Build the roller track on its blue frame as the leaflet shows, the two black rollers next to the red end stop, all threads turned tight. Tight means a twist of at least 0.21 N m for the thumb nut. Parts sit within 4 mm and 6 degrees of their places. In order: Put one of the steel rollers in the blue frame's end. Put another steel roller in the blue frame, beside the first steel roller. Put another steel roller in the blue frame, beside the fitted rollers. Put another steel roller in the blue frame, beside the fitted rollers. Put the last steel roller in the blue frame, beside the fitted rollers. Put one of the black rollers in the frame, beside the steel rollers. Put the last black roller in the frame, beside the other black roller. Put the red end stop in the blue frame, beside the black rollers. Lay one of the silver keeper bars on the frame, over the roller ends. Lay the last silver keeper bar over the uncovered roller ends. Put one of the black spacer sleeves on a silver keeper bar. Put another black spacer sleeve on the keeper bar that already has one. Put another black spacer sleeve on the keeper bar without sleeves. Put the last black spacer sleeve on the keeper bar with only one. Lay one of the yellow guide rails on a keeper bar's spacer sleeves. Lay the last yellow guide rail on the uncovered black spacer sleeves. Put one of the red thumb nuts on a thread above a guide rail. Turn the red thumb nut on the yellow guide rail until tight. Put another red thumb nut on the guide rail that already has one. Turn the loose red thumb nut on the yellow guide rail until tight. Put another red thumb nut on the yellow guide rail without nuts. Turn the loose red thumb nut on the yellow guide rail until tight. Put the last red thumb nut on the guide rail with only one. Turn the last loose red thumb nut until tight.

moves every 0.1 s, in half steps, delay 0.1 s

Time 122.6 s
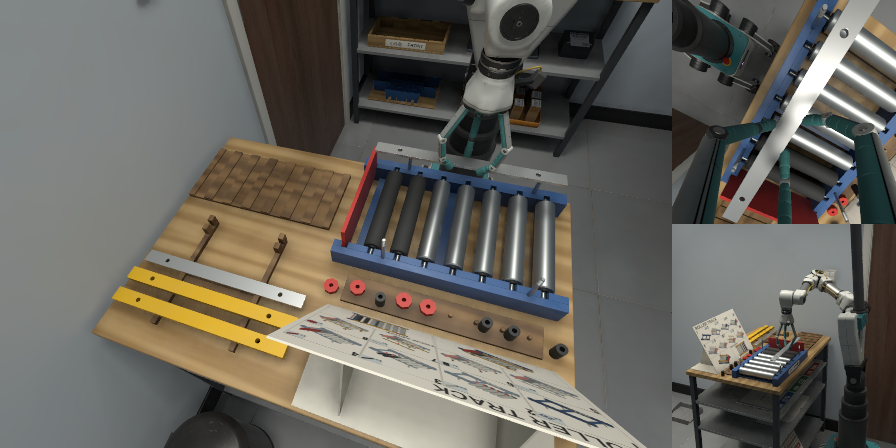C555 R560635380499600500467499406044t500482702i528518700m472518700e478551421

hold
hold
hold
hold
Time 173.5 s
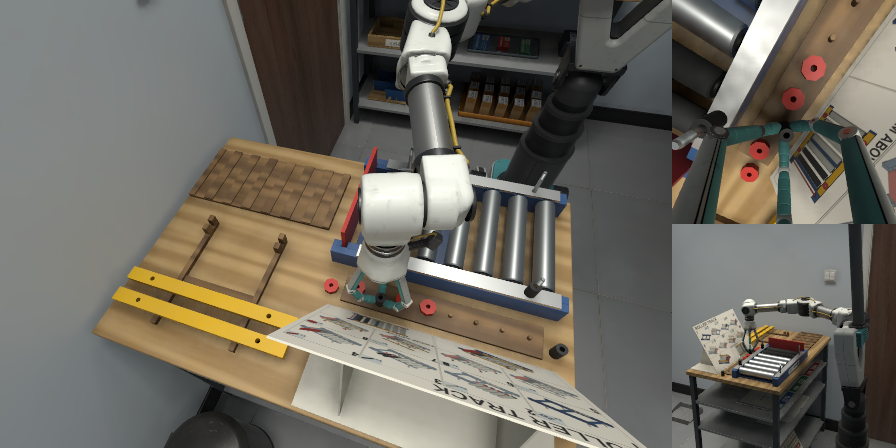C555 R510660318500600500471500404013t500490699i513508699m488507699e539579407

R506396519e489450515
R511380539e471442538
R513380559e459440561
R519392582m517492494e447450584
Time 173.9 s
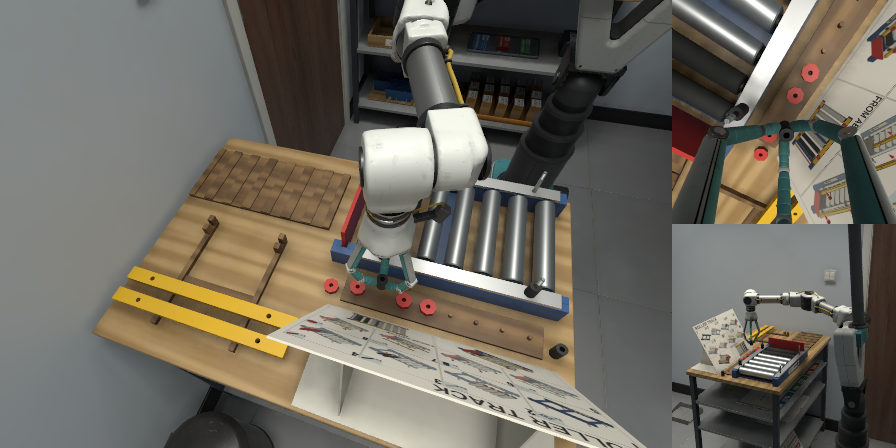C555 R511643322500600500471499404013t500489699i513508699m488507699e536572411

R524406598e443458598
R530426613
R536444621
R539460628
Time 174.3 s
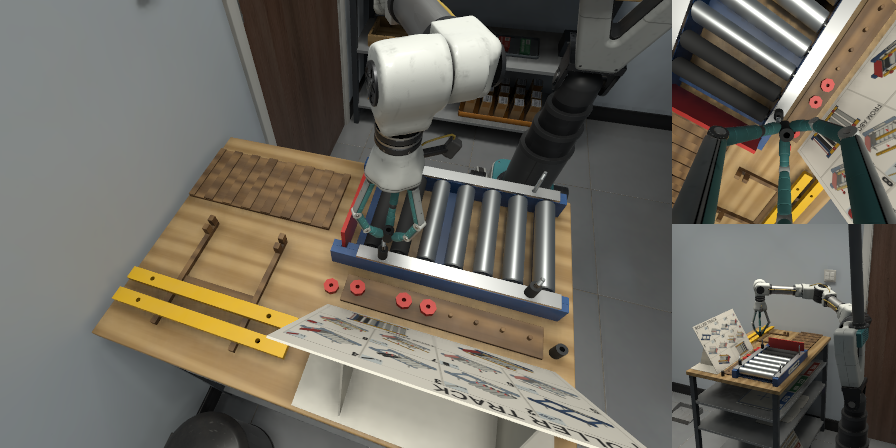C555 R515628338499600499471499404013t500489699i513507699m489507699e525563429

R543474632e458504617
R545486632e466510620
R547494632e472514616
R549498633e478520615
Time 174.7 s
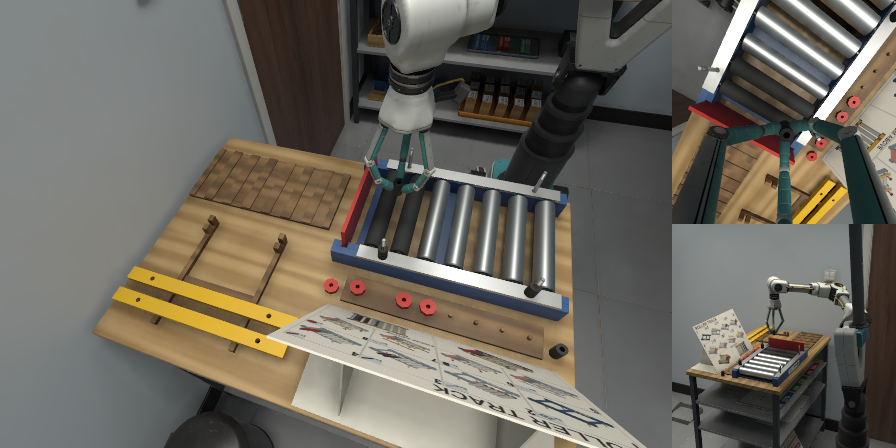C555 R521624361499600499471499404013t500489699i513507699m489507699e517563450

R547498630
R547498630
R545498628
R539498608
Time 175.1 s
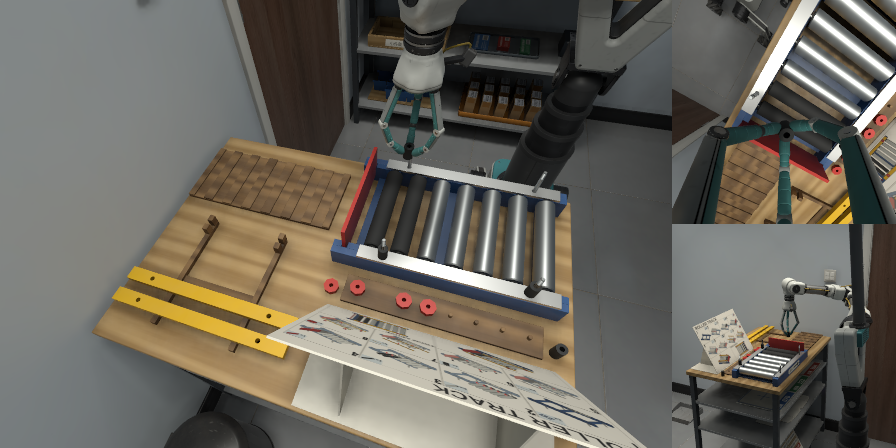C555 R529624383499600499471499404013t500489699i513507699m489507699e513567471

R531498585
R520498550
Ri482490492m516492493
hold
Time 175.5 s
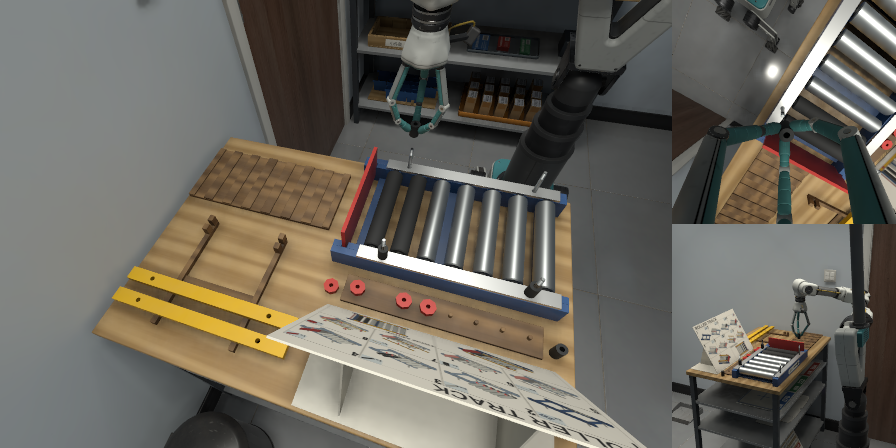C555 R533624397500600499471499404013t500489699i513507699m489507699e513572484

hold
R504498500502500500500
R504500500
R504516500
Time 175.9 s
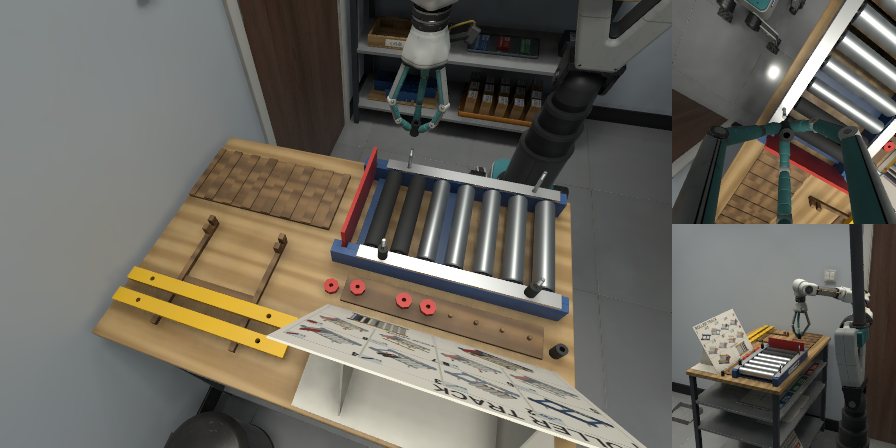C555 R533624397500600500471500404013t500489699i513508699m489507699e514572484

R504532502
R504546502
R502546502
R502540502
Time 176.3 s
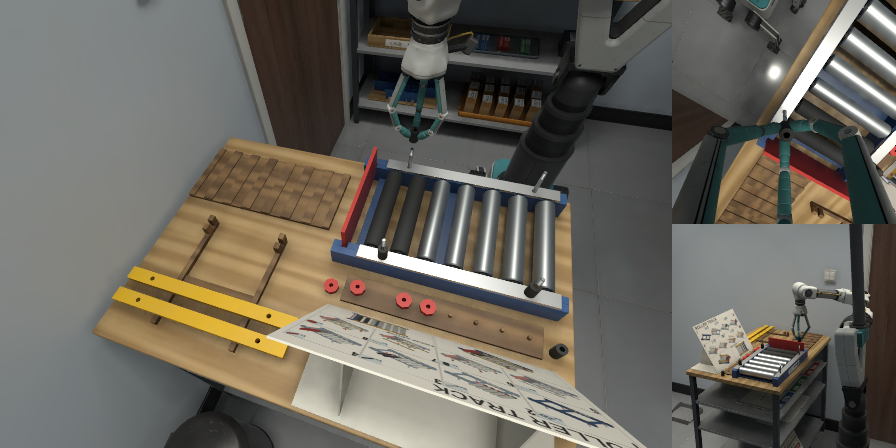C555 R533630397500600500471500404013t500489699i513508699m489507699e513573485

R502530502
R504522502
R504518500
hold
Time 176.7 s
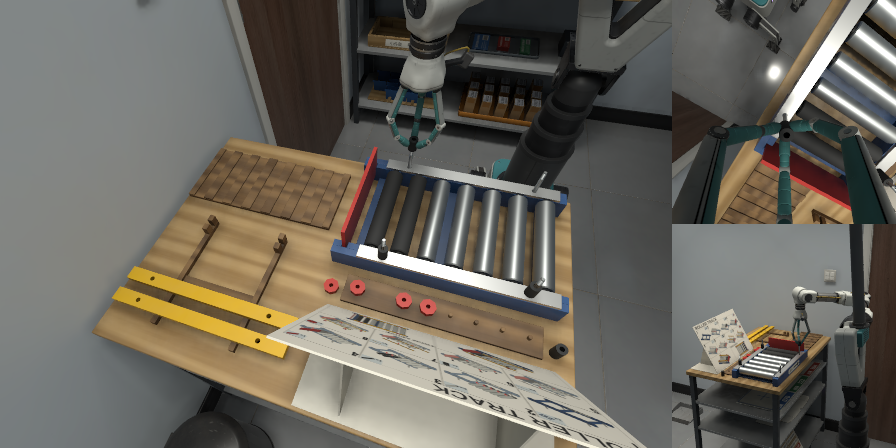C555 R533636397500600500471500404013t500489699i513508699m489507699e513575486

hold
hold
R502498502
Rt501511496i481490492
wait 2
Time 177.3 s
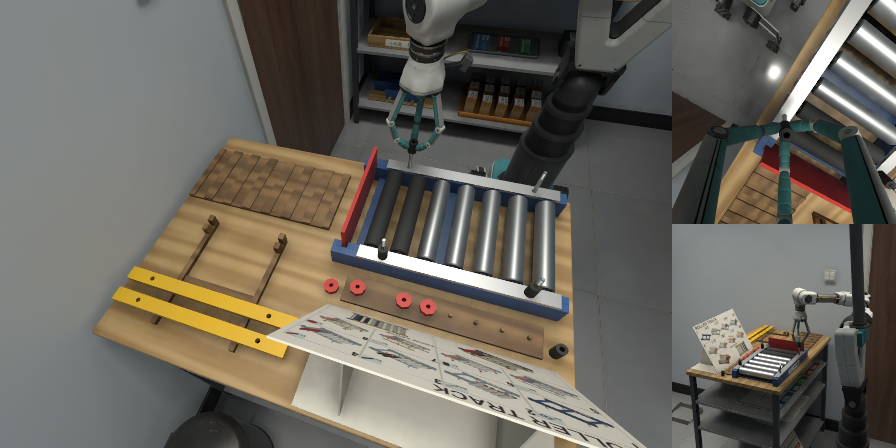C555 R533637397500600500471500404013t500489699i513508699m489507699e513575486

R502498500
R502498498
hold
hold
hold
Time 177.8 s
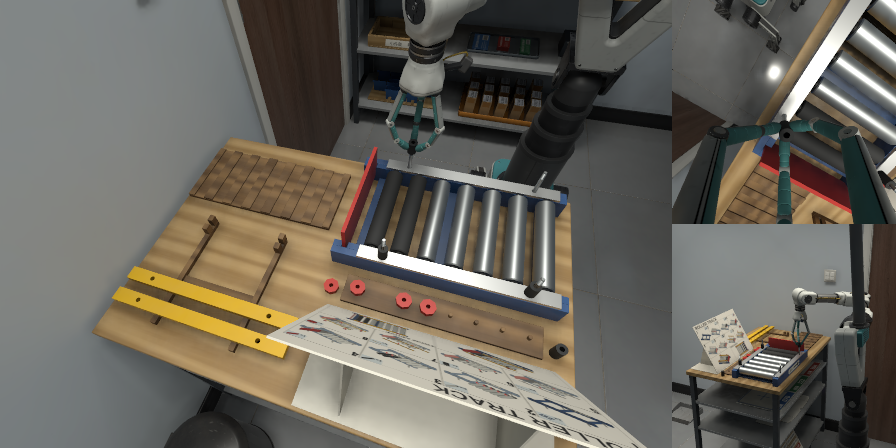C555 R533637397500600500471500404013t500489699i513508699m489507699e513575486

R502512502
R502526502
R502540502
R502542502
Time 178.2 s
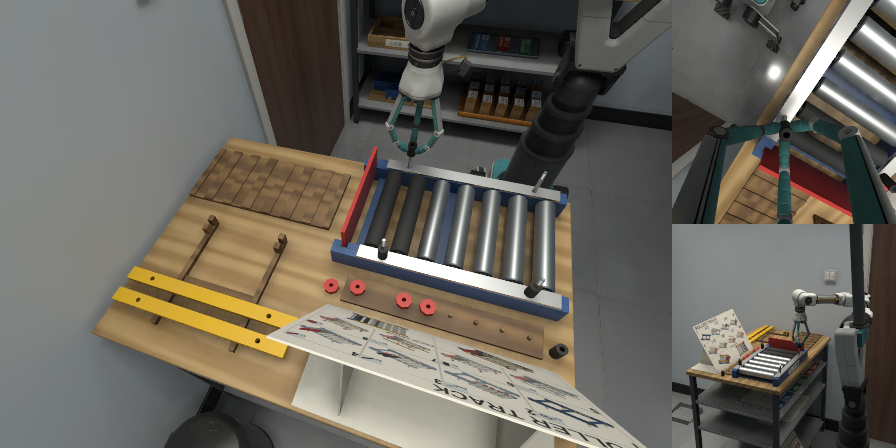C555 R533640397500600500471500404013t500489699i513508699m489507699e513576486

R504542502
R504538502
R502532502
R502524502
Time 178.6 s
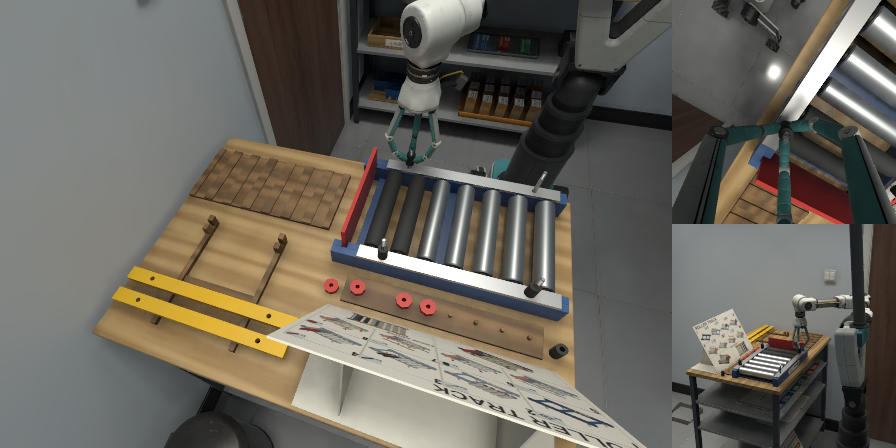C555 R533648397500600500471500404013t500489699i513507699m489507699e513577487

hold
hold
hold
Rt501508498i485493495m512495496
Rt500503499i495498498m504498499
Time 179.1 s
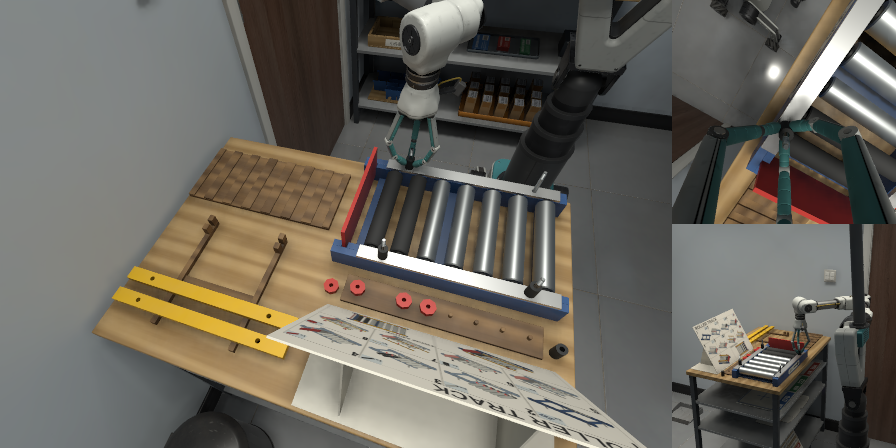C555 R533650398500600500471500404013t500489699i513507699m489507699e513578487

Rt500499500i501500500m499500500
Rt500499500i501501500m499501500
Rt500498500i501501500m499501500
Rt500498500i502501500m498501500
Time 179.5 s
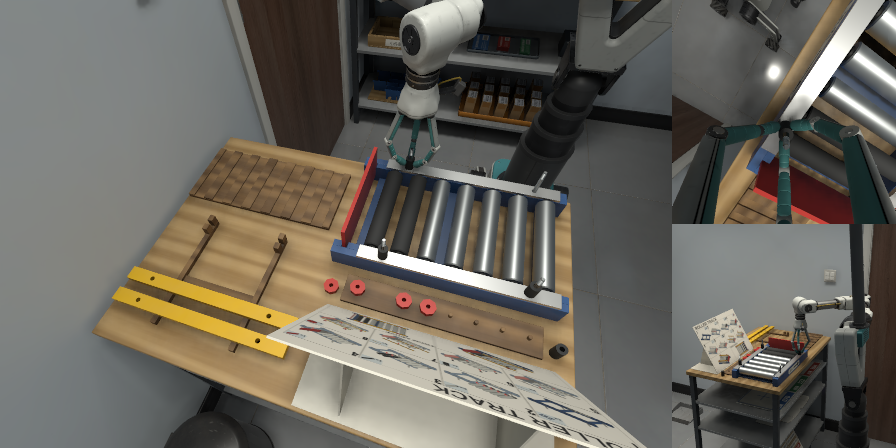C555 R533650398500600500471500404017t500487699i515508699m487508699e514578487

R502498500t500493500i505503500m495503500
Rt500493500i504502500
Ri502501500m497501500
hold
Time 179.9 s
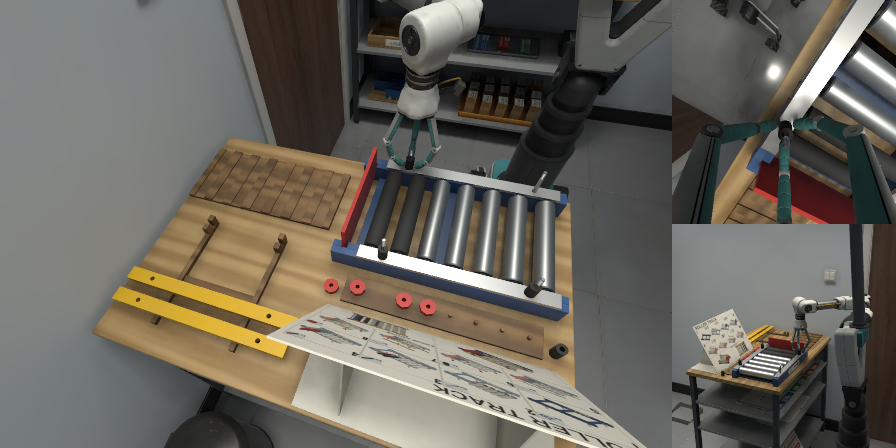C555 R533650398500600500471500404028t500480699i519511699m483511699e513578487

R504494500
R504476500
R504452500
R504418494
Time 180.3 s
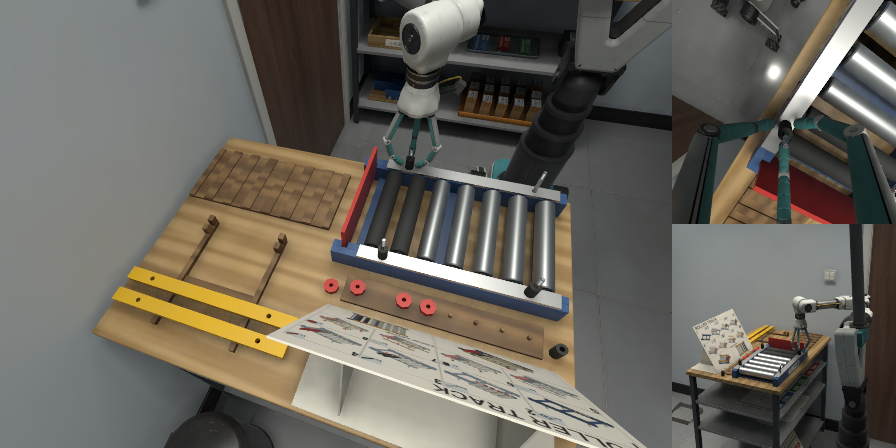C555 R533648397500600500471500404030t500479699i519511699m482510699e513578487

R511398483500502500500
R529412448500504500500
R548444412500504500500
R562476385500504500500
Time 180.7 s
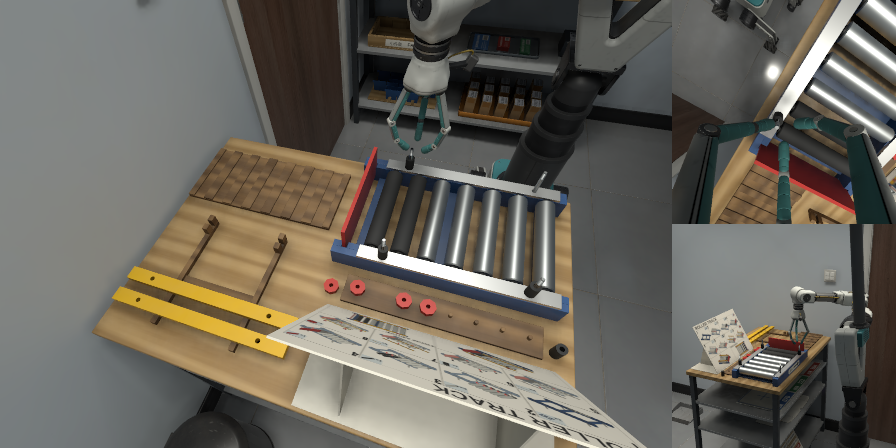C555 R536634393500600500470500405030t500479699i519511699m482510699e513575483

R567492373500504500500
R567496371500504500500
R567498371e527448368
R567498371498504500500e537446375
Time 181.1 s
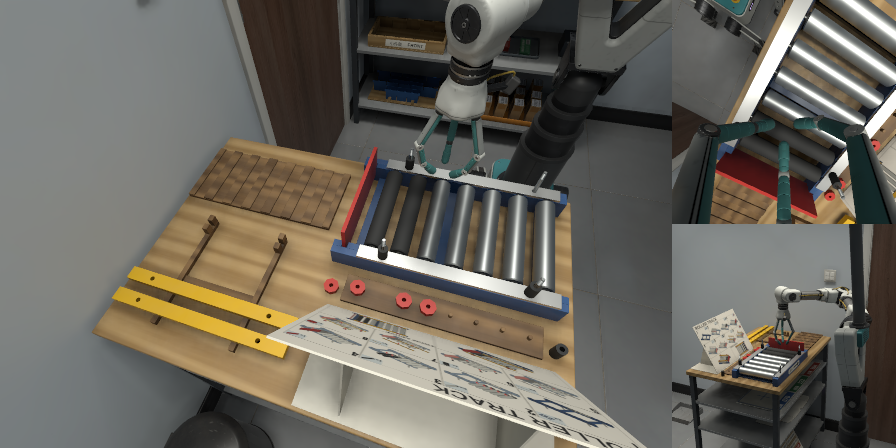C555 R546632371500600501467501405030t500479699i519511699m482510699e514569459

R567496373
R567496375498504502500
R565498373498504500500
R567498371498504500500
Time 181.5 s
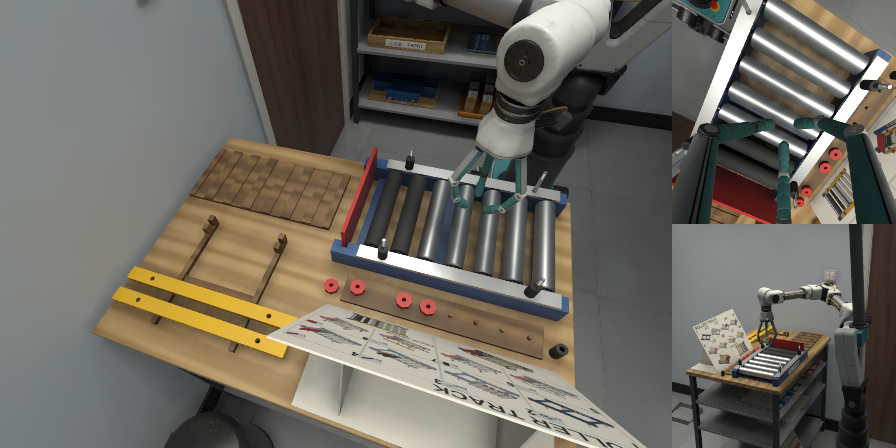C555 R558632349500600501466501406030t500479699i519511699m482510699e522561436

R567498373498504500500e574496382
R567496373498504502500e584498383
R567498373498504502500e594498388
R567498373
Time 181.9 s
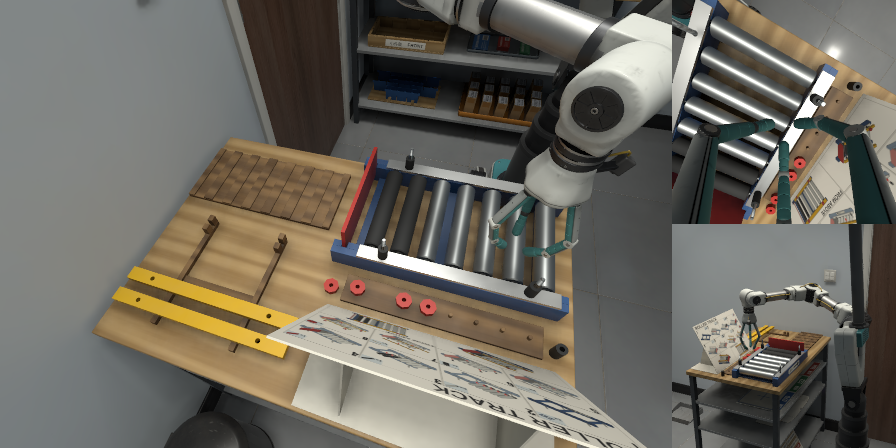C555 R569632326500600501463501407030t500479699i519511699m482510699e535560414

R567498373496504500500
R567508375
R562524381498504502500
R551558402498504502500
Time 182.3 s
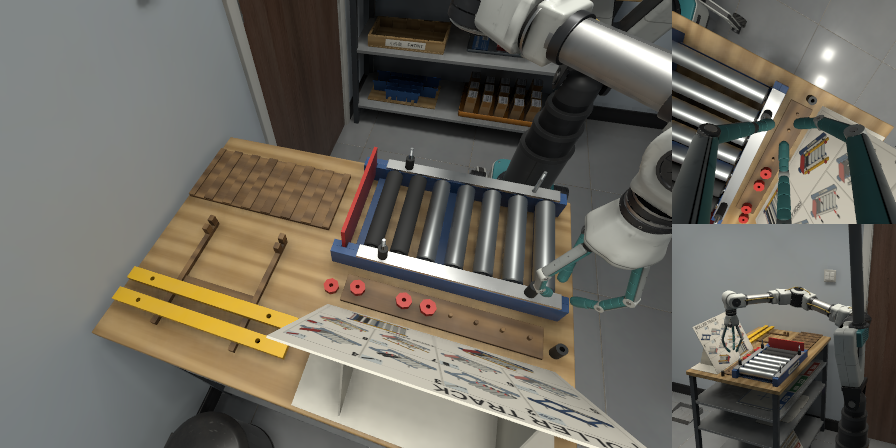C555 R580633304501600501461501408030t500479699i519511699m482510699e555562396

R538588429498506502500
R521598462e555560469
R507586485e525546484
R500552498
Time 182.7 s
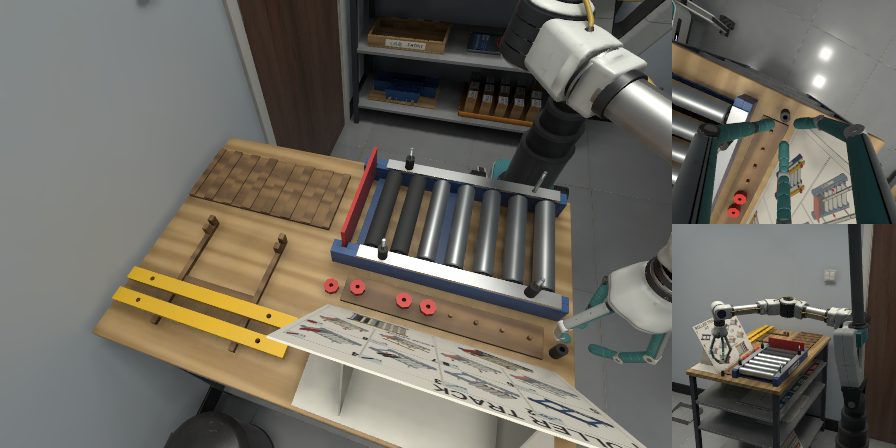C555 R586647292500600501458501409030t500479699i519511699m482510699e573571384

hold
hold
R504500504
hold
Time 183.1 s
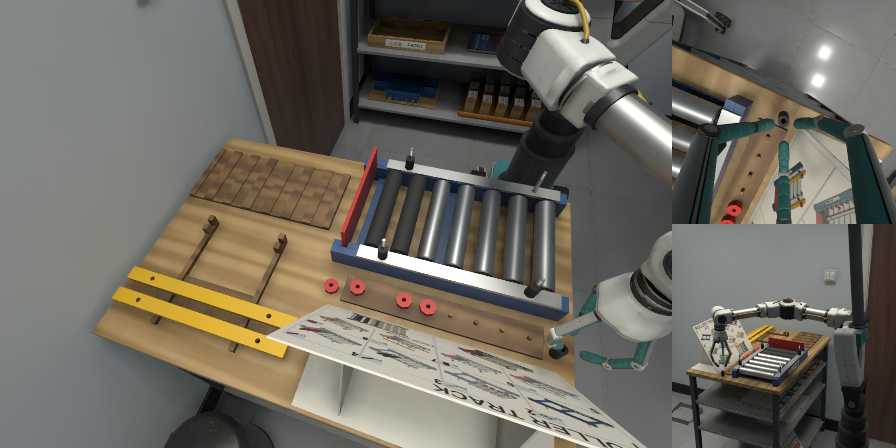C555 R586652292500600500458500409030t500479699i519511699m482510699e573574384

hold
R504516502
R506534504
R506548504
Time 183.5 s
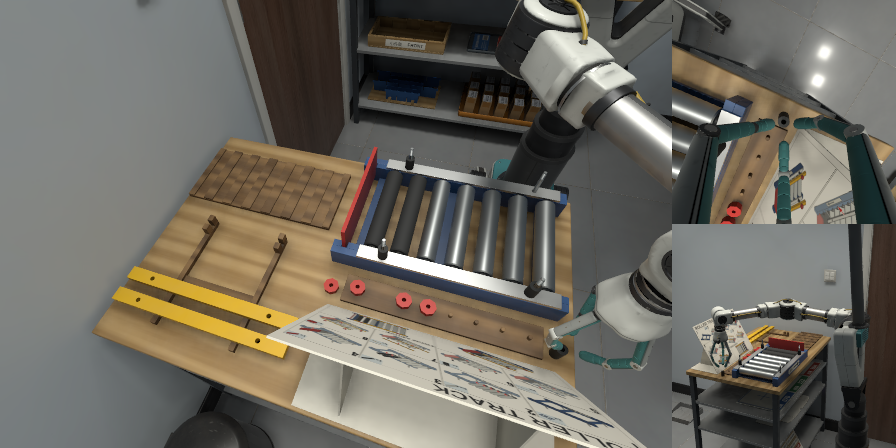C555 R586654292500600500458500409030t500479699i519511699m482510699e573574384

R506546503
R504538502
R504528502
R502516502
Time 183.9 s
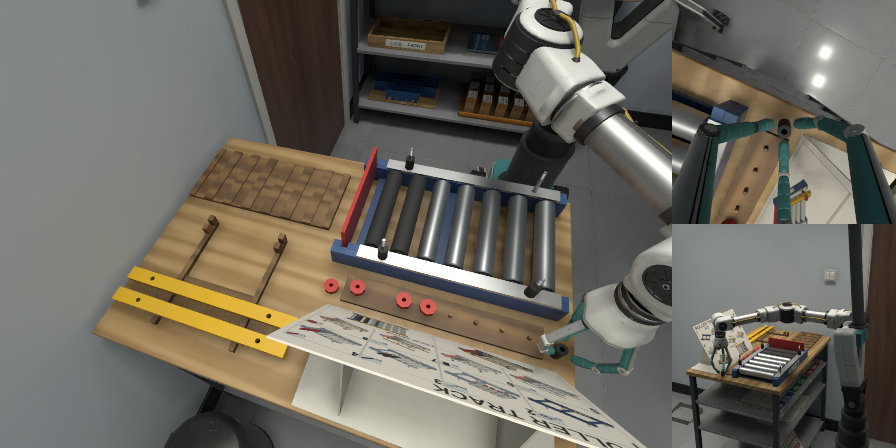C555 R587662292500600500459500409030t500479699i519511699m482510699e573579383

hold
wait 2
Rt500502500i498499500m502499500
Rt500505500i496498500m503498500
Rm503498500
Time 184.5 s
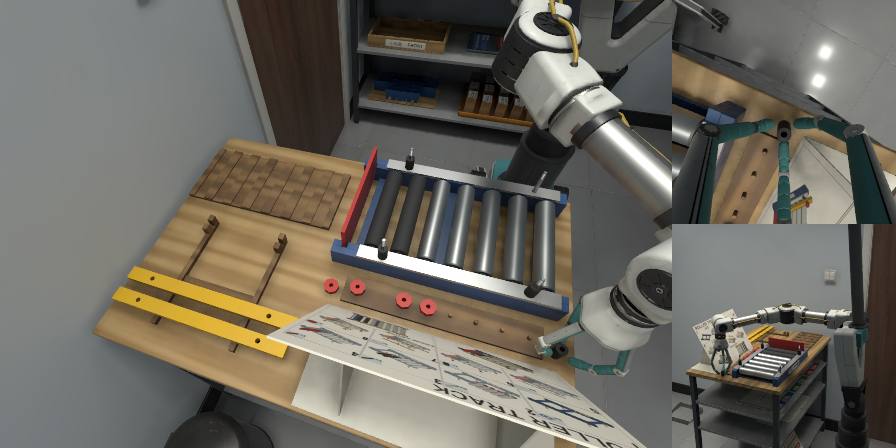C555 R587664292500600500458500409029t500479699i519511699m482510699e573580383

Rt500505500i496498500m503498500
Rt500505500i496498500m503498500
Rt500505500i496498500m503498500
Rt500499500i496498500m500501500
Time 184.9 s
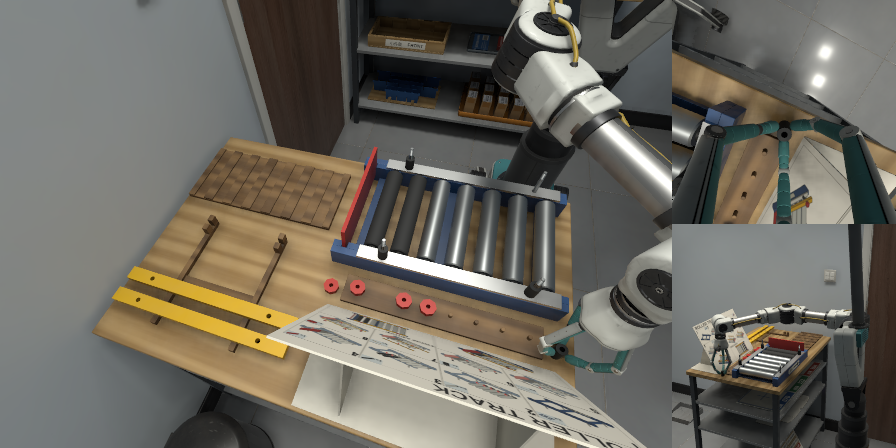C555 R587664292500600500458500409018t500486699i514508699m486508699e573580383

Rt500504498i495496498m506497498
Rt500510496i489493495m513493495
hold
R504494504i490495496
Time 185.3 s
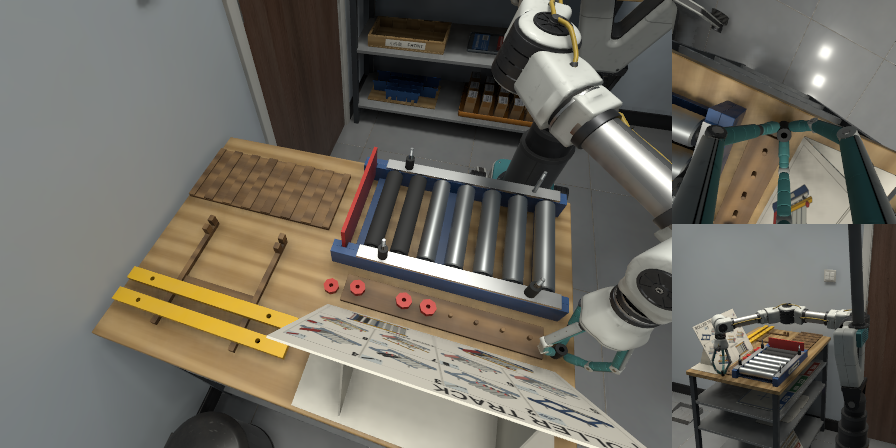C555 R587664292500600500458500409015t500487699i512507699m487508699e573580383

R504478504m512492495
R504456504
R503426512e487460509
R506406527e470446518
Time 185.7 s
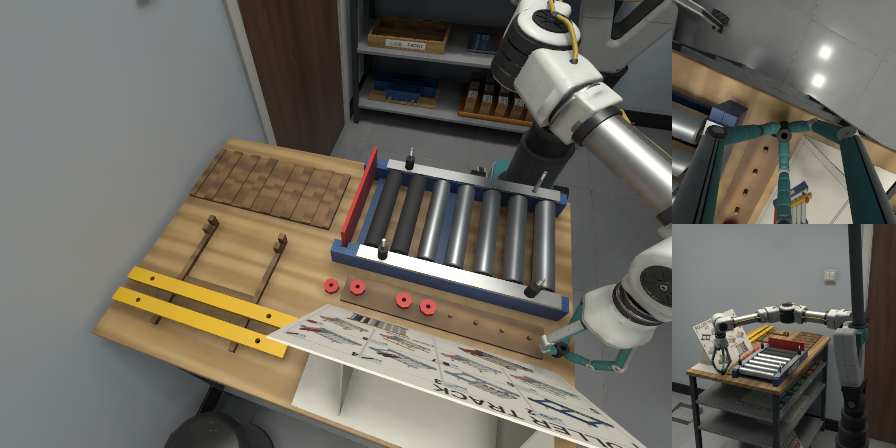C555 R587661292500600500458500409014t500488699i511507699m487508699e572579384

R507402555e439436537
R513410581
R517430606t500509497i489494496m513491495
R520446620t500511497i487493495m515490494
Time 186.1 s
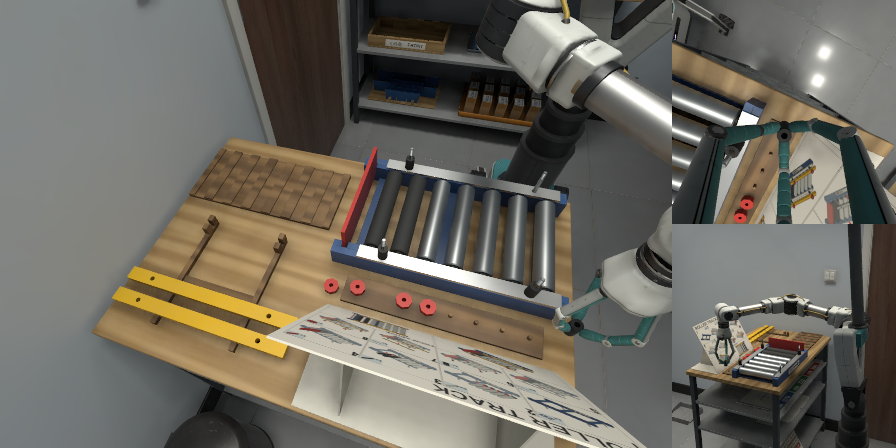C555 R588646299500600499458499409014t500488699i511507699m487508699e563568389

R521460628t500512496i485492494m516489493e411466575
R521466630m517489493e421468574
R521466628e432472570
R523466628e440474569
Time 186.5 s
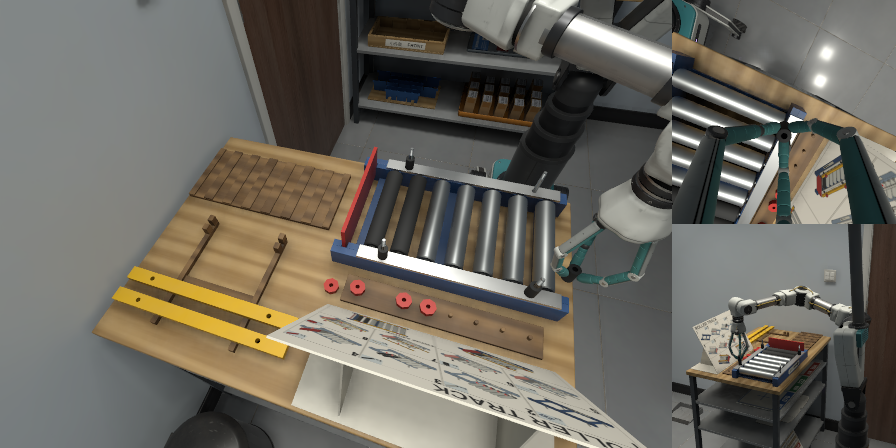C555 R590638320499600499459499409013t500488699i511507699m487507699e547561402

R521466628
R523466628
R523468628
R521468626
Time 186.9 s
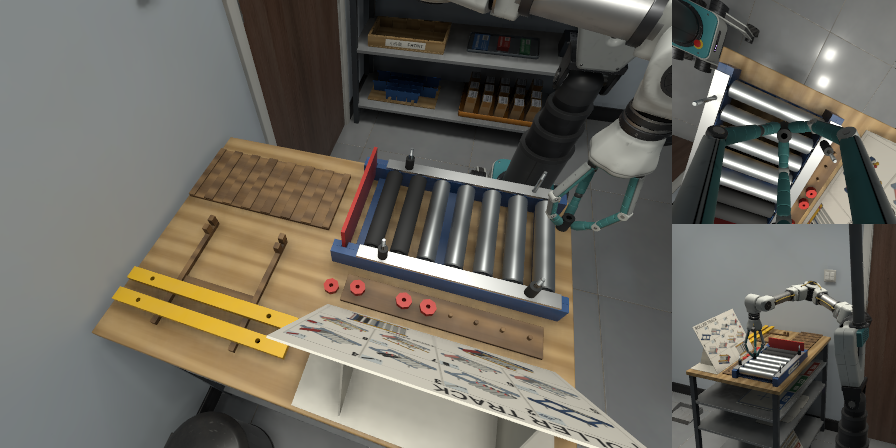C555 R594632342500600499458499409013t500488699i511507699m487507699e536556415

R521466626e462482567
R519466624e466480567
R517472606e473480560
R513478581
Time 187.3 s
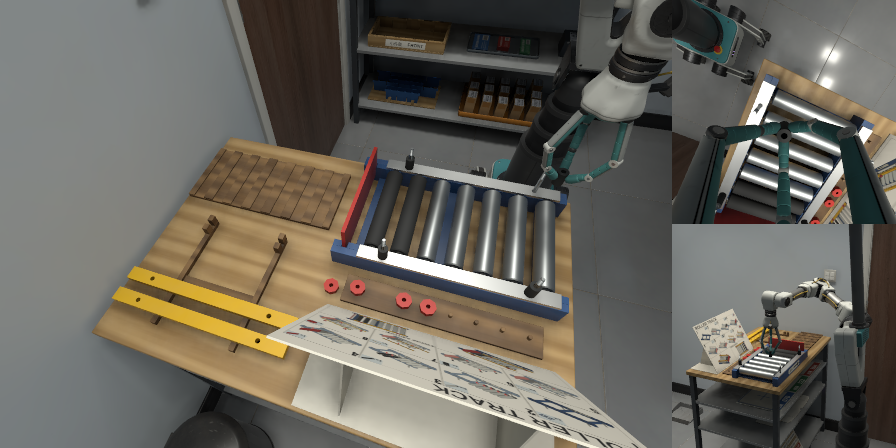C555 R597627364500600499459499409013t500488699i511507699m487507699e529553426

R510486547
hold
hold
hold
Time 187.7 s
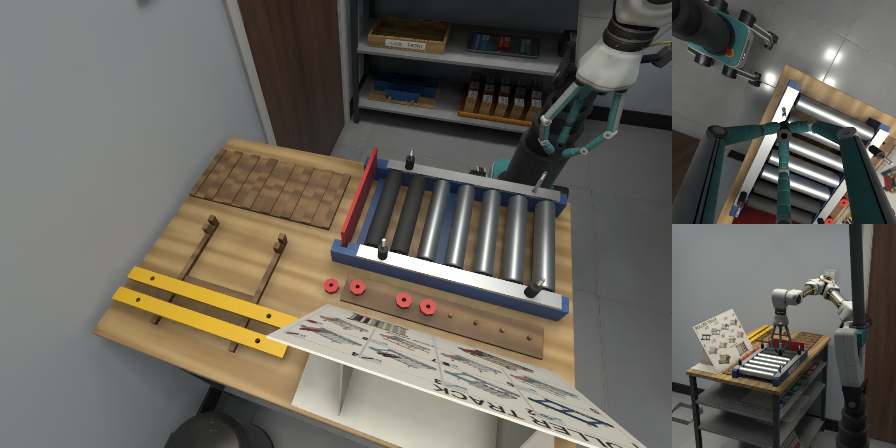C555 R598624375500600499458499409013t500488699i511507699m487507699e527551432

R504516500
R506534501
R506546501
R506544499
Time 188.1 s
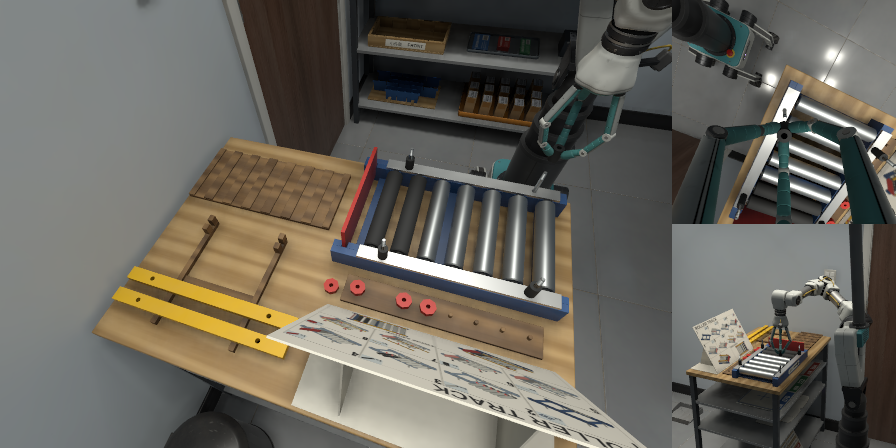C555 R598627375500600500458500409013t500488699i511507699m487507699e527552431

R504538500
R504530502
R502524502
R504518502t499512496i486493494m517488492
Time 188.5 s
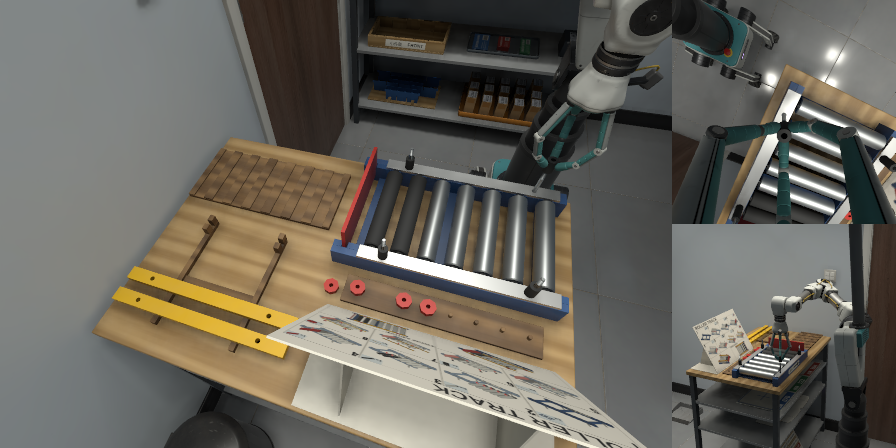C555 R599634374500600500458500409013t500488699i511507699m487507699e526556430

R502512500
hold
hold
Rt499512496i487492495m517490493
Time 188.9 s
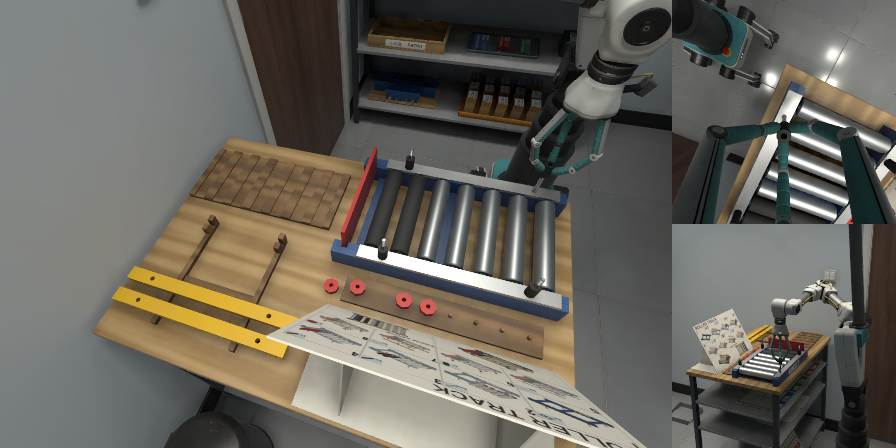C555 R599637375500600500458500409013t500488699i510507698m486506699e526557429

hold
R504500502
R504512502
R504526502
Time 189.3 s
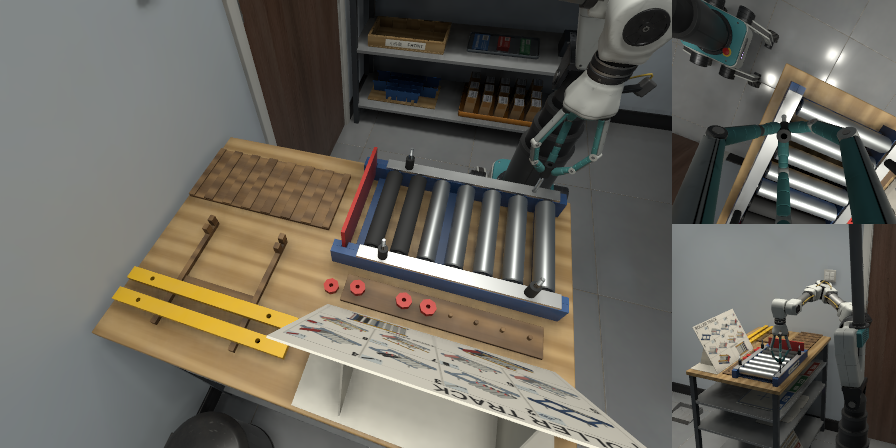C555 R599637374500600500458500409013t500488699i510507698m486507699e526558429

R502538500
R502542500
R502544500e494524499
R504540502e496516500
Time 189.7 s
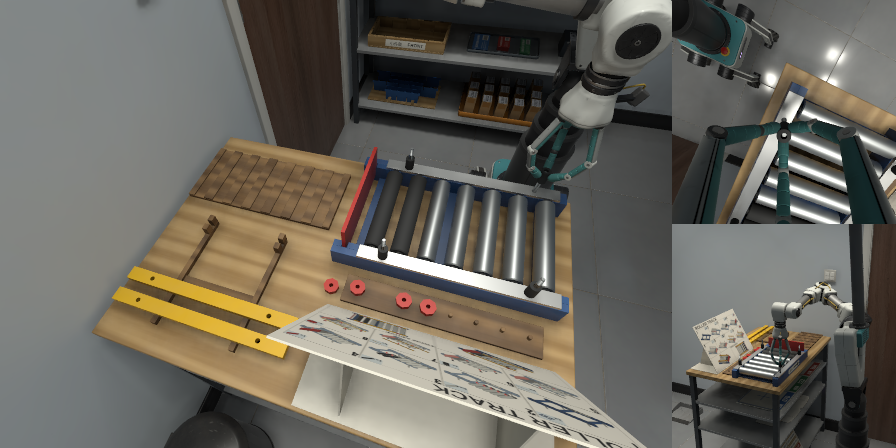C555 R599642374500600500458500409013t500488699i510507698m486507699e526561428

R504532502e496512502
R504524502e496514502
R502514502
Rt499512496i488492495m518490493
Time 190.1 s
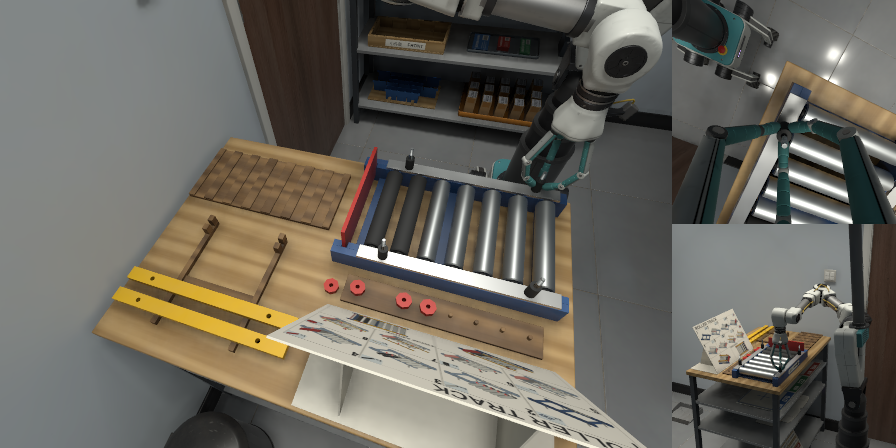C555 R599649375500600500458500409013t500488699i510507698m486507699e526563427

hold
hold
Rt499509497i491495496m513492495
Rt500503499i497498499m504497499
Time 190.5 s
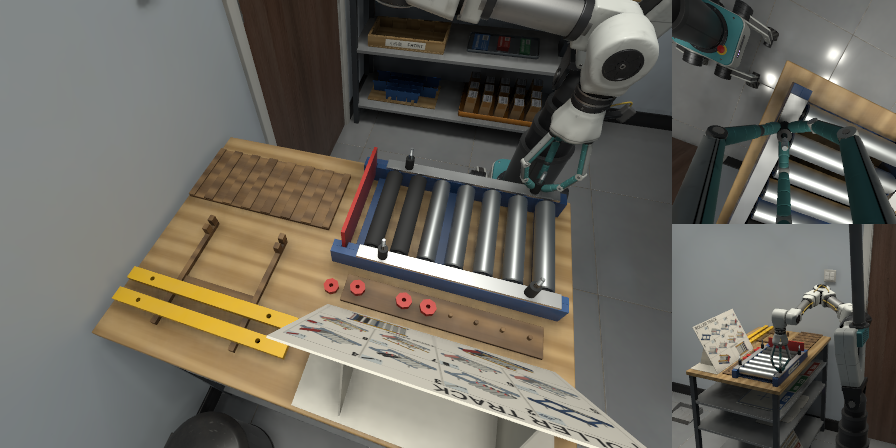C555 R599650375500600500458500409014t500488699i511507699m487508699e526564427

Rt500499500i500501500m499500500
Rt500499500i501500500m499500500
Rt500498500i501501500m499501500
Rt500498500i502501500m498501500
Rt500494500i504502500m496502500
Rt500494500i505502500m496502500
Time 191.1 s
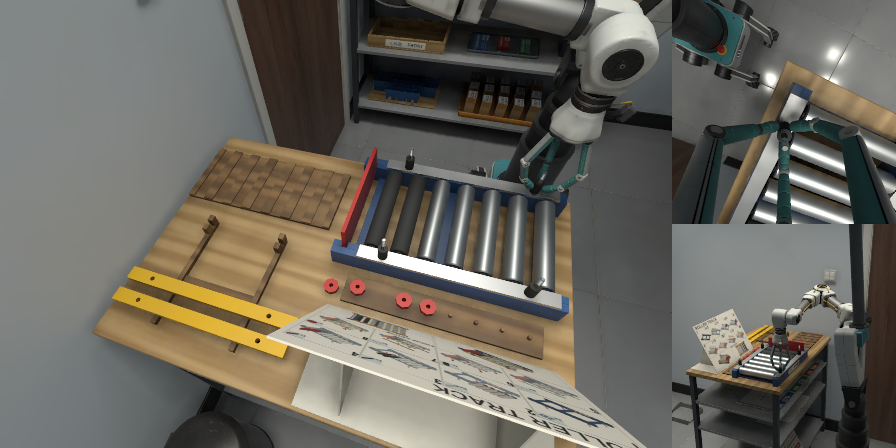C555 R599650375500600500458500409019t500486699i513508699m484509699e526564427

Rm498501500
hold
R502494500t500499500
R504476500
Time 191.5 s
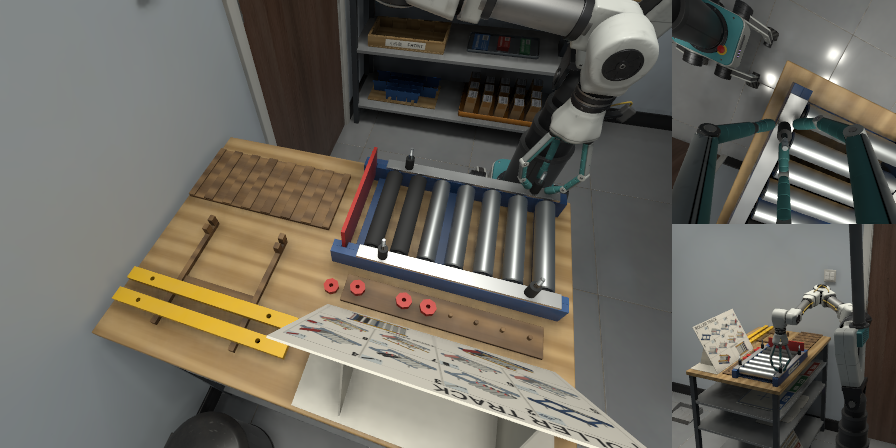C555 R599650375500600500458500409029t500480699i518510699m481511699e526564427

R504454500
R504420500
R502398502
R502394500
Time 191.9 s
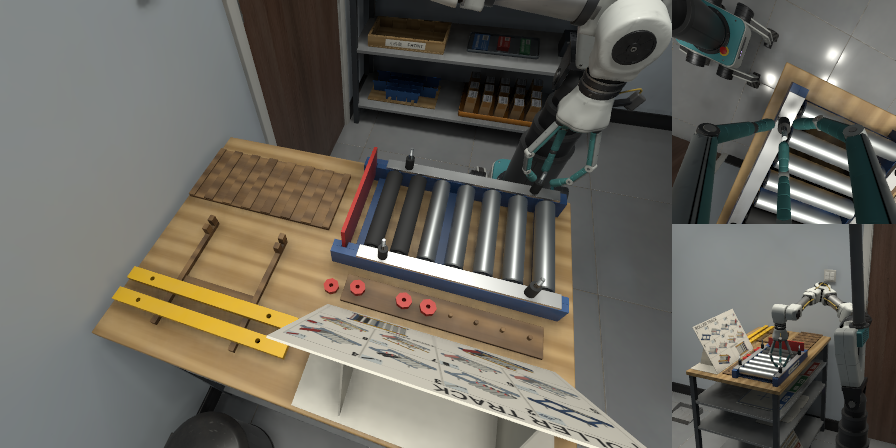C555 R599641375500600500458500409030t500479699i518510699m481511699e526561428

R502412502e507456515
R504444502
hold
hold
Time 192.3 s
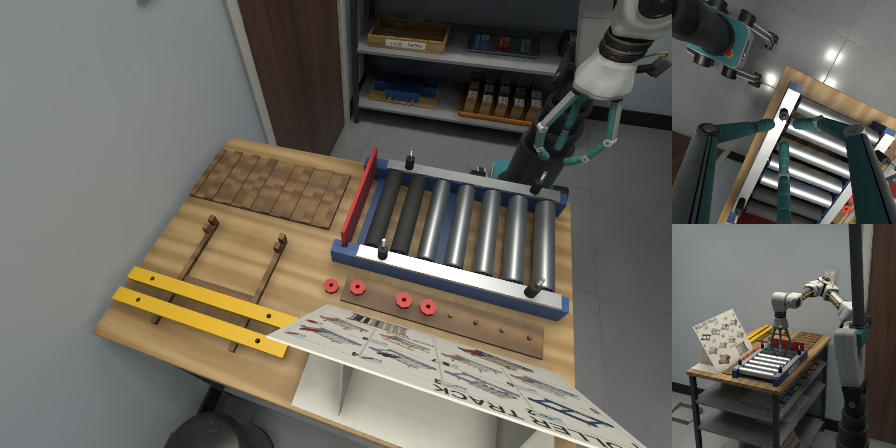C555 R599628375500600500459500409030t500479699i518510699m481511699e527553431

R502496500
hold
R502498500
B498497505
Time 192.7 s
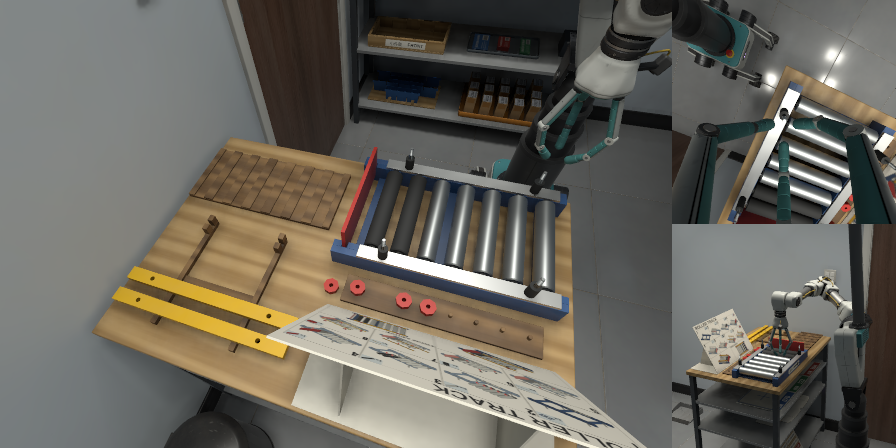C555 R599627375500600500458500409030t500479699i518510699m481511699e527552431

B494490513
B490482523
B486475533
B483468542
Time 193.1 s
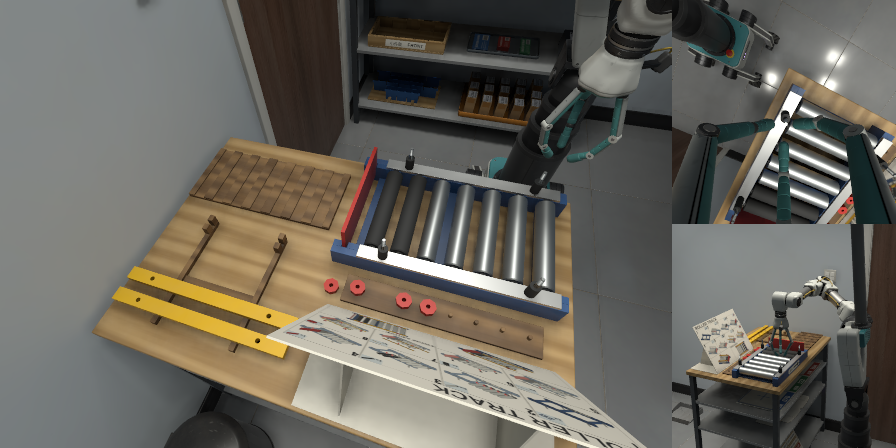C555 R600627376500600500463500407030t500479699i518510699m481511699e526552430

B480462550
B477456558
B474451565
B472446572
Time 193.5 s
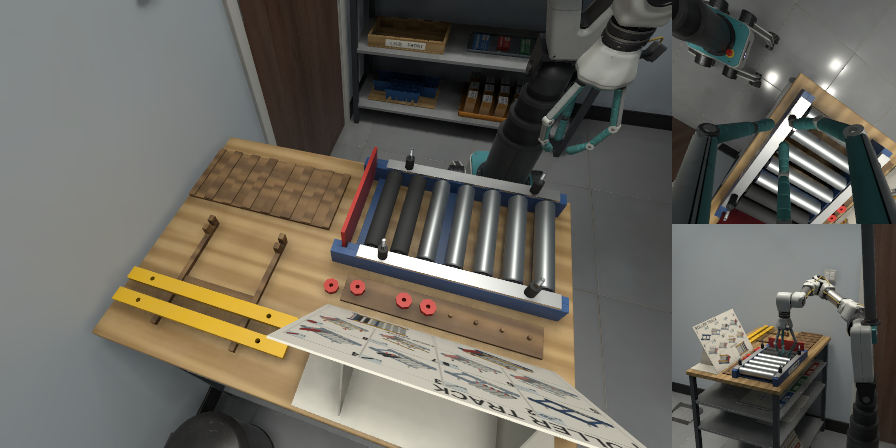C555 R602627381500600500477500403030t500479699i518510699m481511699e520553424

B471442577
B469439580
B468437583
B468436585
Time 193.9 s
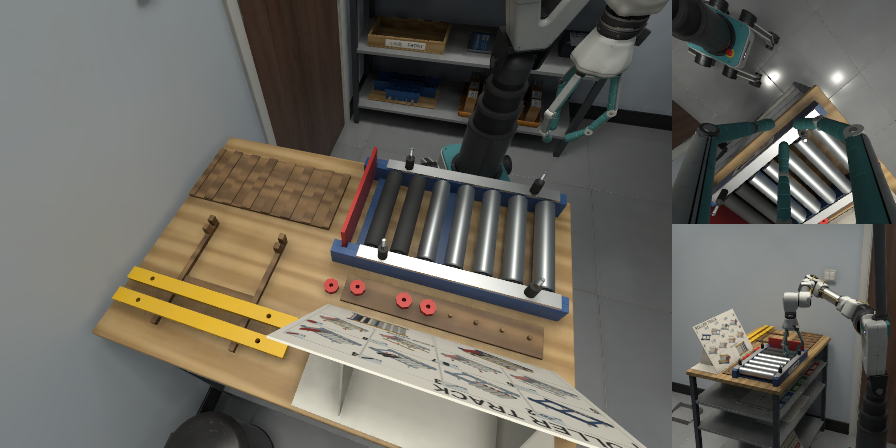C555 R603627389500600500499500400030t500479699i518510699m481511699e514552413

B468435586
B468435585
B469437583
B470439579
